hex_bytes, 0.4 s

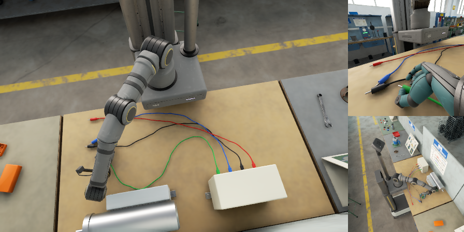R -345 913 246, -56 64 53, 69 0 73, 15, tips 14 20 90, 14 58 92, 5 37 62. Base. Camera 918, -3 91 41, 100 3 0

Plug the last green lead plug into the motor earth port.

7C07E07F37F78027FBDB07F47CF8028057C0800800800800800800800
